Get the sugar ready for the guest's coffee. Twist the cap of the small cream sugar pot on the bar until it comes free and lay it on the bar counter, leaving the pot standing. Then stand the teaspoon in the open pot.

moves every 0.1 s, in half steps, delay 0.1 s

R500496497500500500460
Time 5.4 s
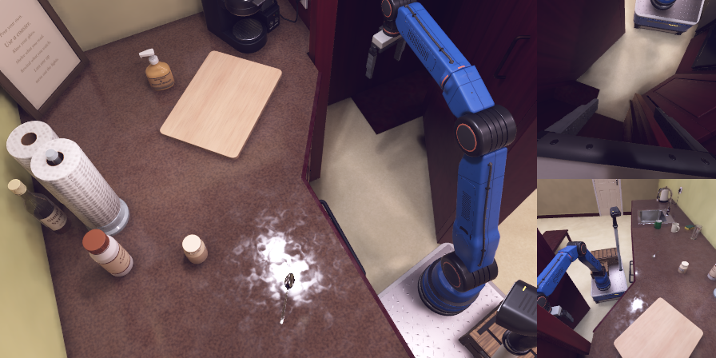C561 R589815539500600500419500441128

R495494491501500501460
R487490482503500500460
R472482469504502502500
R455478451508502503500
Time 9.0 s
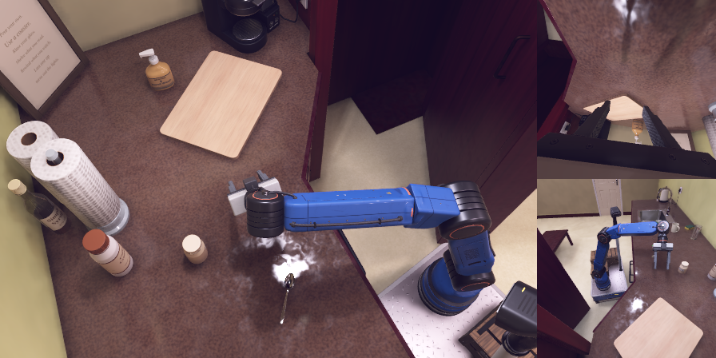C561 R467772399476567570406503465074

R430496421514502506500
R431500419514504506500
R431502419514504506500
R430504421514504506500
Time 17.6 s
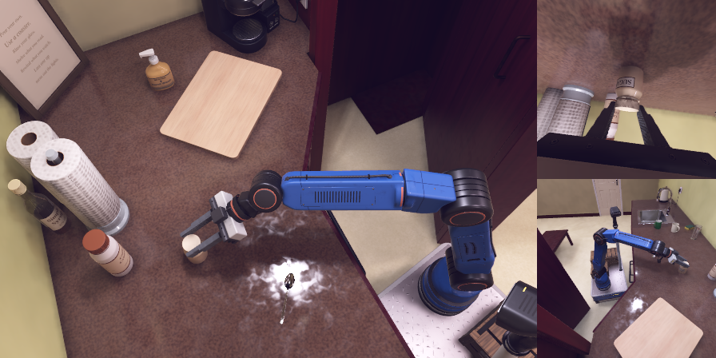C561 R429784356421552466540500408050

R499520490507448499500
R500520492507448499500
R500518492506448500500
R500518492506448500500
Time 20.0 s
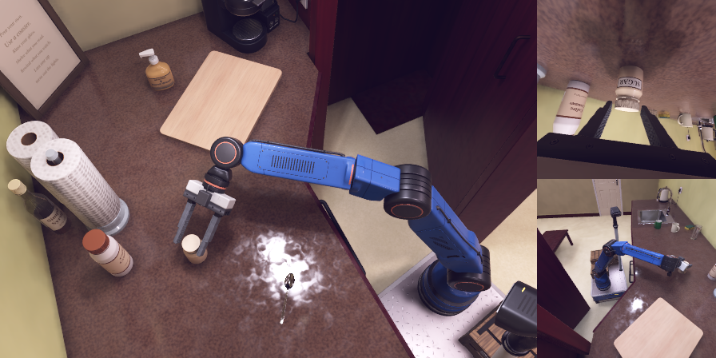C561 R430784355454551427584499446066

R498494507504566499500
R498496507504566499500
R500496508503564497500
R500496508503560497500
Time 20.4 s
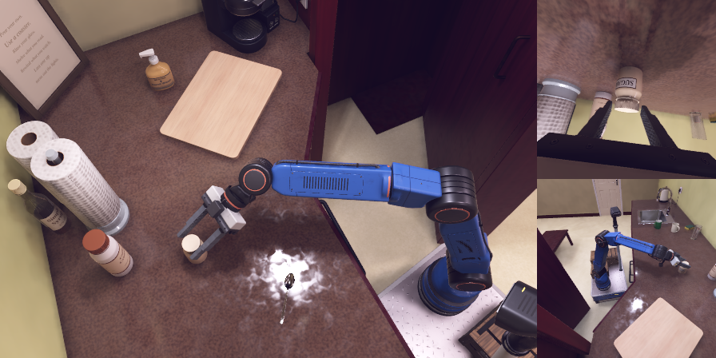C561 R429784356426553458549499413066

R501494507501552499500
R501492504501546499500
R501494504501542499500
R501494504501542499500
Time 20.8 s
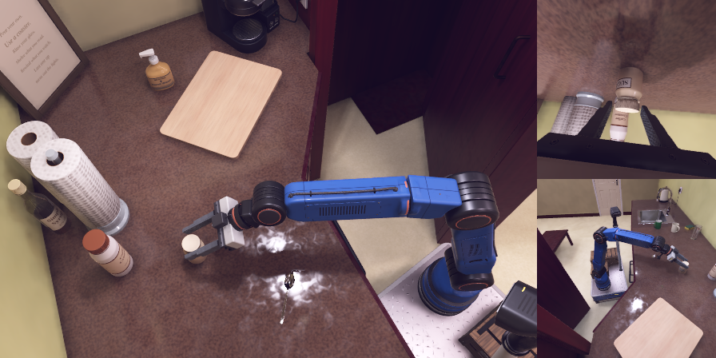C561 R429784358417554488514499401066

R503494506501542499500
R503496506501542499500
R503496506500548500500
R504494507500554500500
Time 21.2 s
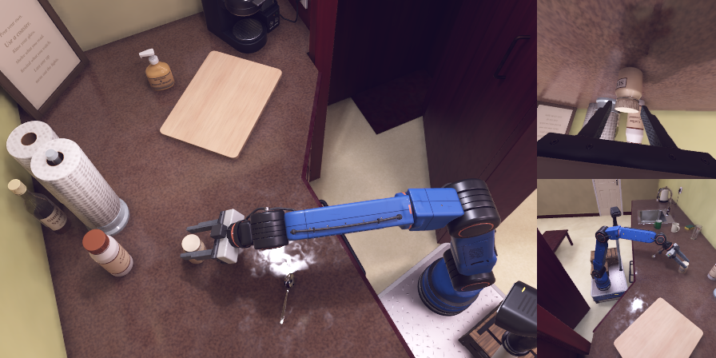C561 R429784359418555514483500401066

R504494507500558497500
R505492509500562497500
R507494507500564500500
R508496506500564500500
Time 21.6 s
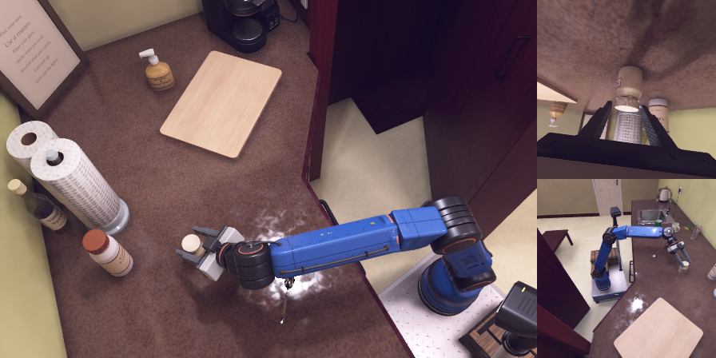C561 R429783360432556547443500418066

R508496506500564497500
R508496506500562497500
R508498503499554499500
R510498502500544500500
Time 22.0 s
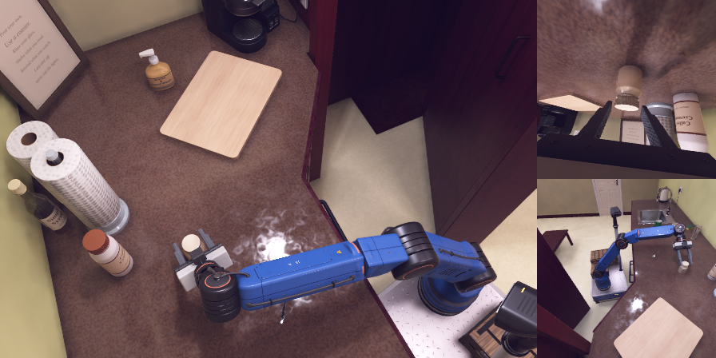C561 R430783361460557572412499452066

R507498502501528499500
hold
R504496502
R504496499500500500500
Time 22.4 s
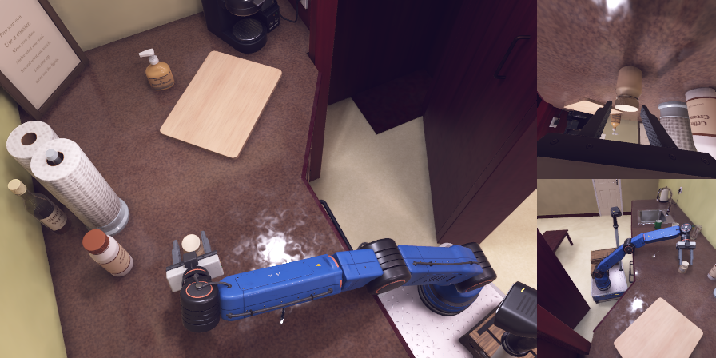C561 R431783361473557577406500467066

R501498499500500500460
R503496500500500500460
R501496501500500500460
R500506503497500497500
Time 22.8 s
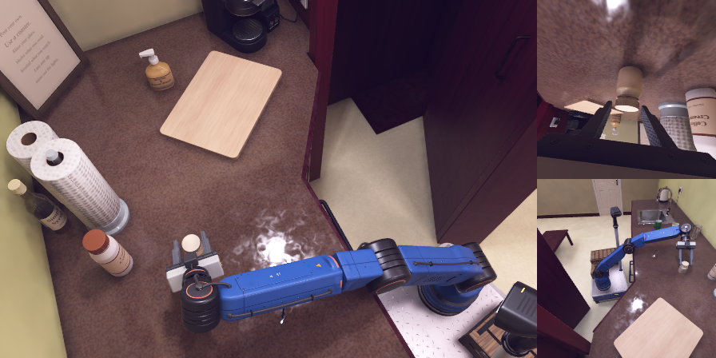C561 R431783361473557577406500467066

R501518504496500493500
R501512504496490493500
R499502501497476497500
R499494499499462501500
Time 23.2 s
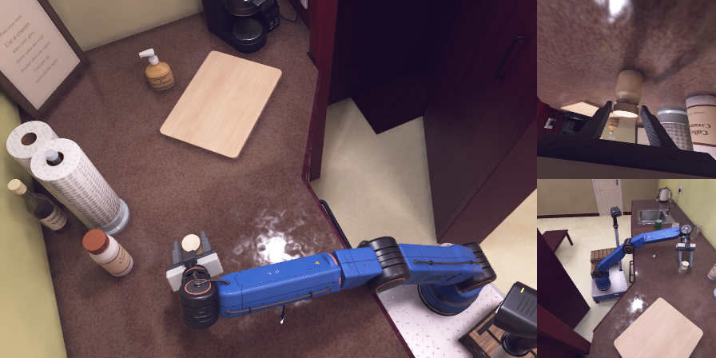C561 R430787362472560575407503462064

R497494497499452501460
R497494494500446500490
R496494493500444500490
R498496491497446500490
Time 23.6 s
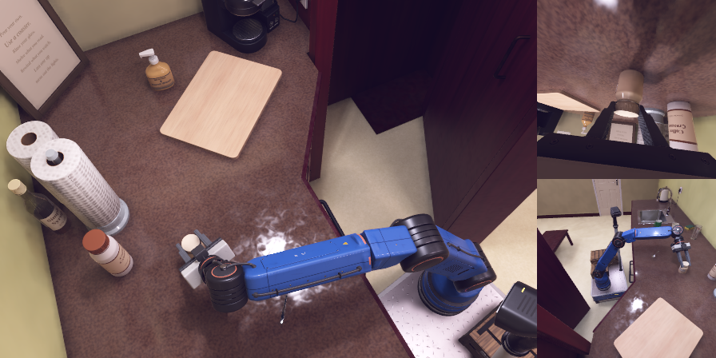C561 R429786362447560560426504432050

R500496492497446500500
R500496492500446500500
R500496492500446500500
R500496492499446499500
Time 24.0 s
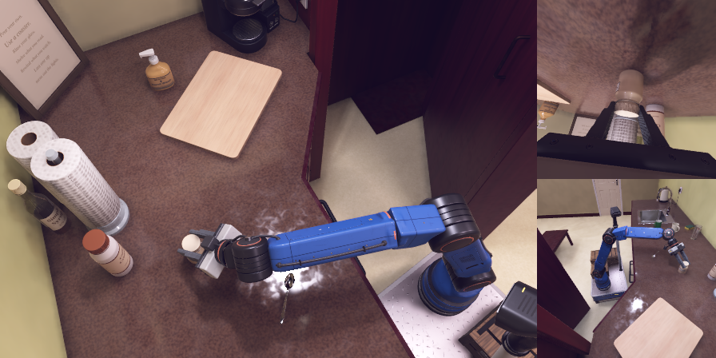C561 R428786360428560535459503409050

R500496492500446500500
R500496492500446500500
R502496493500448500500
R502496493500450500500
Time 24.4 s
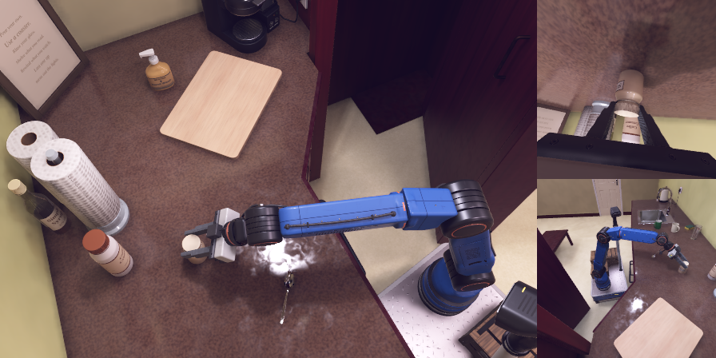C561 R428786358421561504498503400050

R502496493500450500500
R503496492500448500500
R503494492500446500500
R503494492500446500500
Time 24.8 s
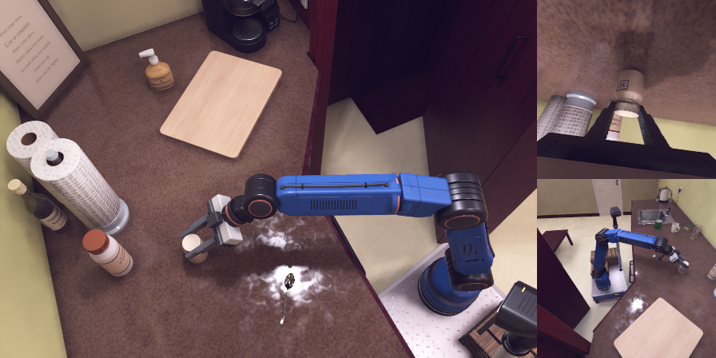C561 R428786357425561474535503406050

R503494492499446501500
R506494492499446501500
R507492493500446500500
R507492493500446500500
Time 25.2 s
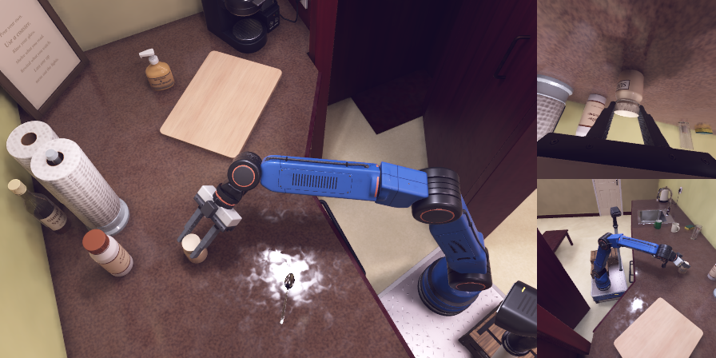C561 R429787355441561447568503427050

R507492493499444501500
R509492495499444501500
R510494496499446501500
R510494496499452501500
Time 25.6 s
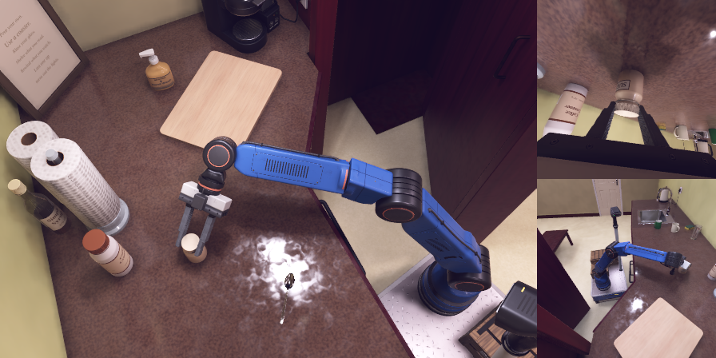C561 R430786354466561428591503460050

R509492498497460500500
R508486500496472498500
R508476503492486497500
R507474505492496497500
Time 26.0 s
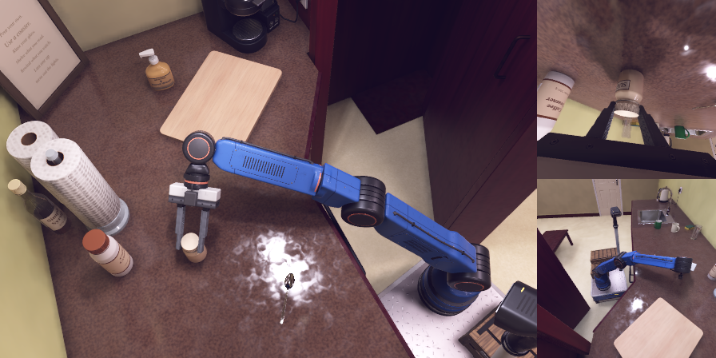C561 R431785354486560421599501483050

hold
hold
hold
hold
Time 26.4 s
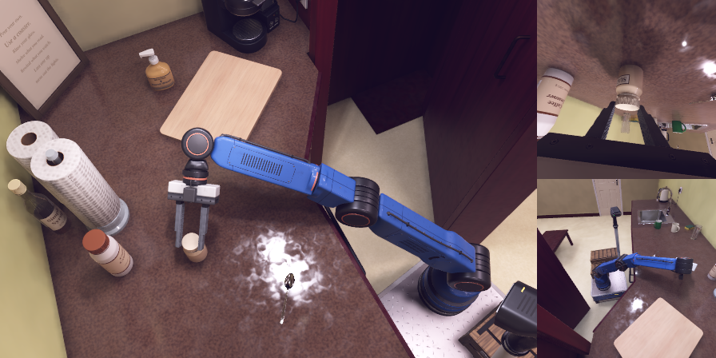C561 R431783355487558419599500484051

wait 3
R504494499
hold
R504494499499500501490
R503494500499500501516
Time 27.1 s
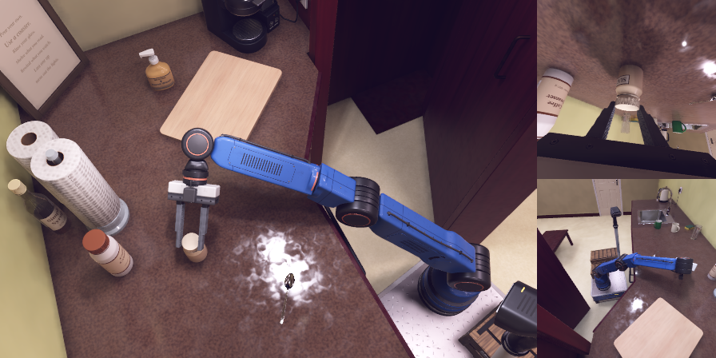C561 R431783355487558419599500484050

hold
hold
hold
hold
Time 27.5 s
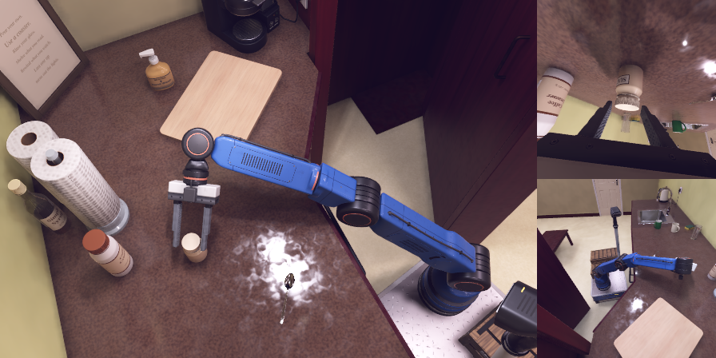C561 R431783355487557419599500484066

R500498497500510500500
R497502497500524500500
R501498499501538501500
R499498501501550501500
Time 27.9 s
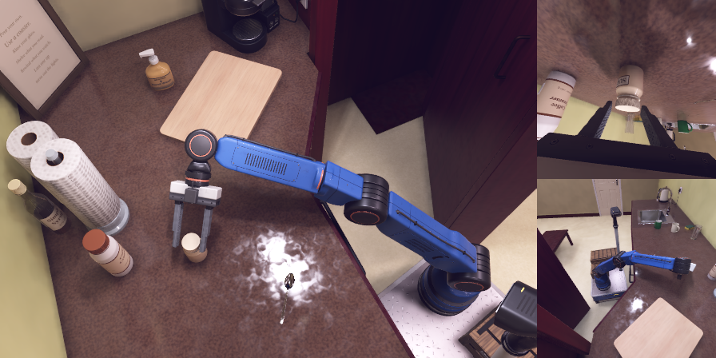C561 R431784354481557420597499476066

R497494503503558500500
R497494506503562500500
R498494507503564500500
R500494508503564500500
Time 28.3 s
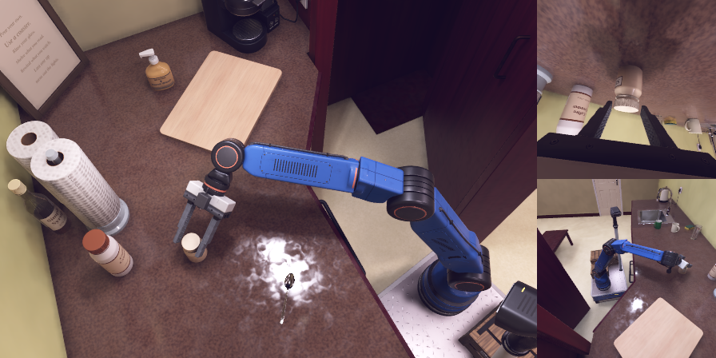C561 R429784355451557434580499440066

R498496510503566500500
R500496508503566500500
R501494507501562501500
R501492507501556501500
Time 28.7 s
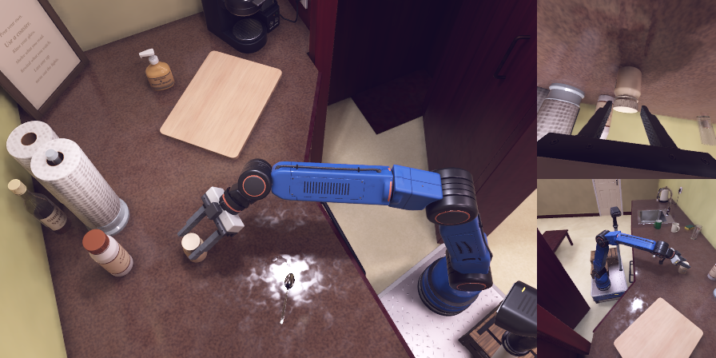C561 R428784357427558464544500410066

R503492506500550500500
R503494506500548500500
R503496506501548499500
R504494504501548499500
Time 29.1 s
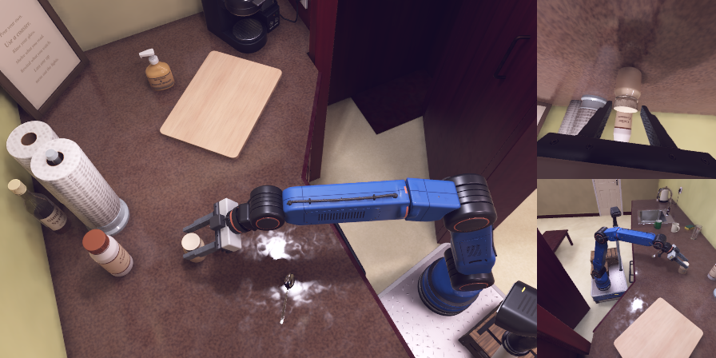C561 R428784358419558495506500400066

R503494506501552501500
R502494509501558501500
R505494509500562500500
R507492507501564501500
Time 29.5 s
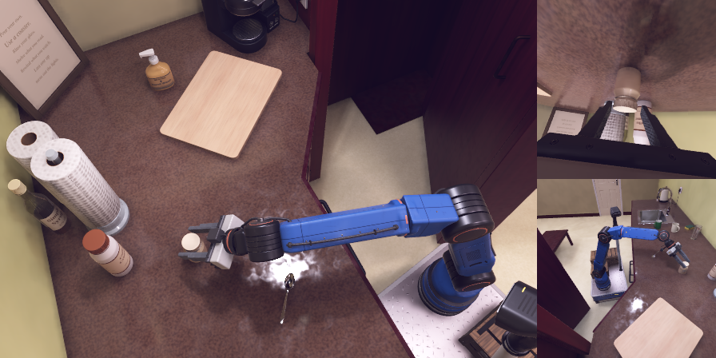C561 R428784359423558526468500405066

R507492507501564501500
R508494506500564500500
R510496505501556499500
R508498503501544499500
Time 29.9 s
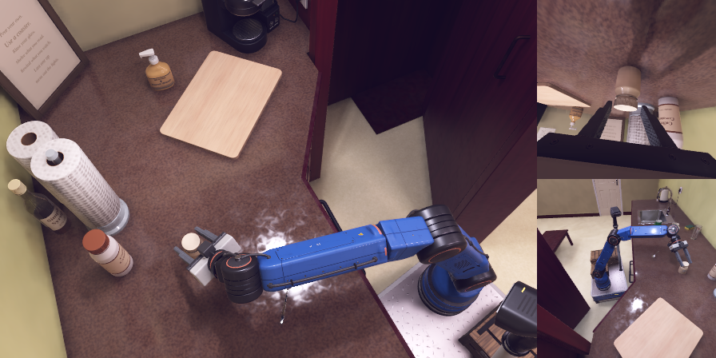C561 R429783361443558558428499430066

R507498502501528499500
hold
hold
hold
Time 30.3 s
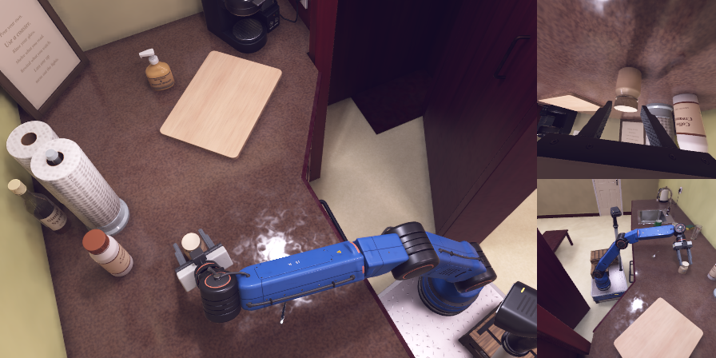C561 R430783361457558570415500447066

hold
hold
R500496500
hold
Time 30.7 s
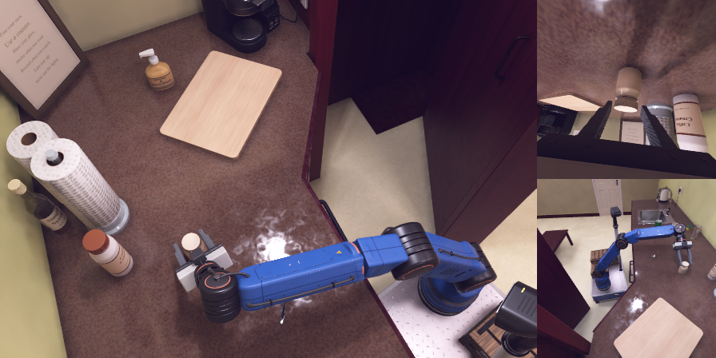C561 R430783361457557570415501447066

hold
hold
R504494502499496501500
R503494503499492501500
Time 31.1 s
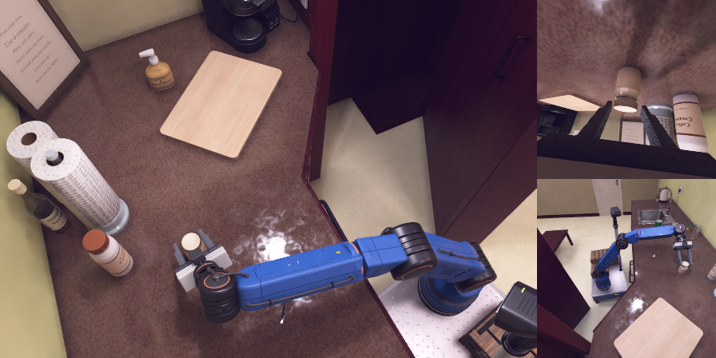C561 R430783361457557570415501447066

R504492504500490500500
R503494503500492500460
R504492502500496503460
R501494499500498500460
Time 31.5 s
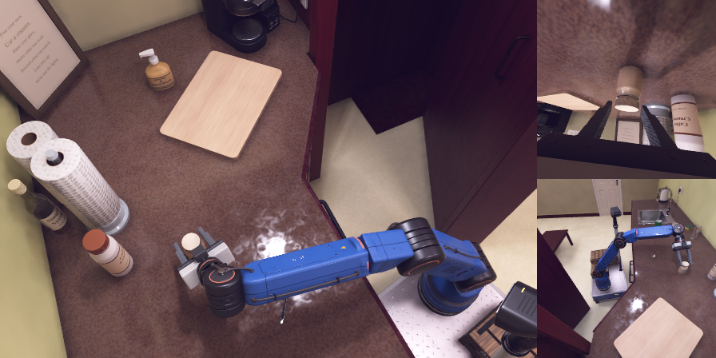C561 R430783362453558567418500442066

hold
R503496500500500500460
R503496500501500501490
R503498500500500500490
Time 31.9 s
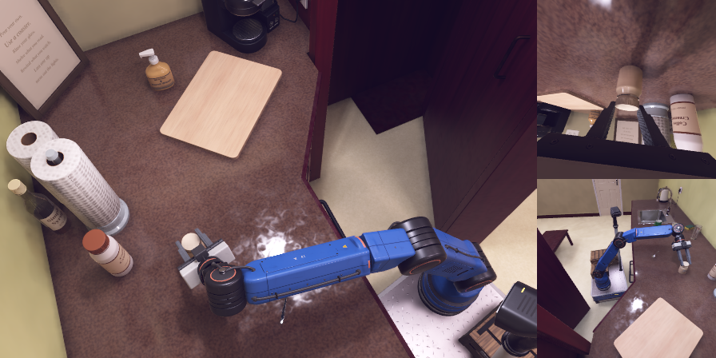C561 R430783362452557566419500442050

R501510501499500496490
R500520506498498491500
R498522504498488491500
R496522501498474491500
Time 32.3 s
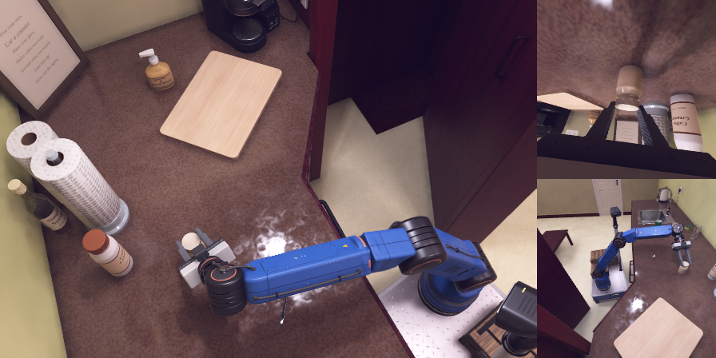C561 R430783362452558566419500441050

R493522498500460492500
R494522497502452493500
R494522497502448493500
R495522494502446493500
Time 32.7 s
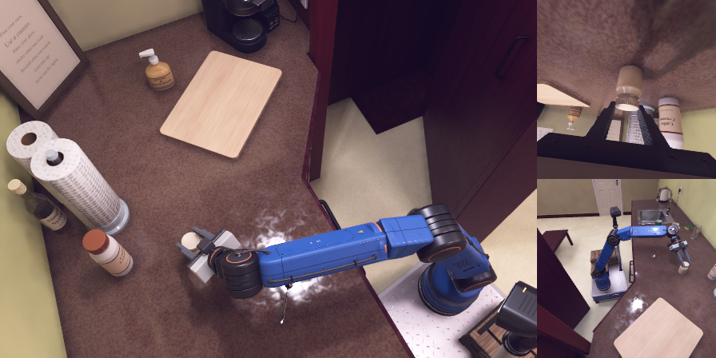C561 R429783362437558551438501422050

R495522494502446493500
R496522493502446493500
R496522493503448494500
R496522493503448494500
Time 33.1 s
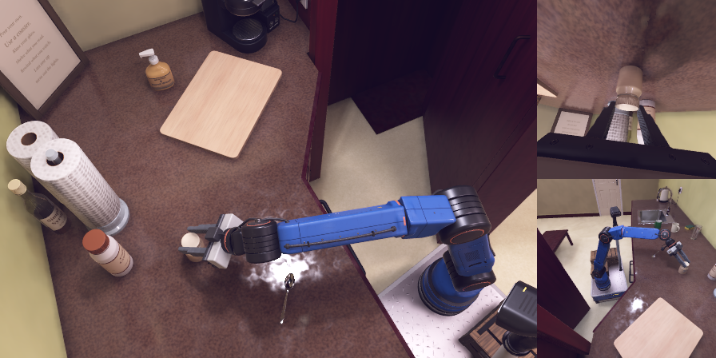C561 R428783360422559521474501403050

R498522491506448495500
R498522491504450496500
R496522493504450496500
R499522493504446496500
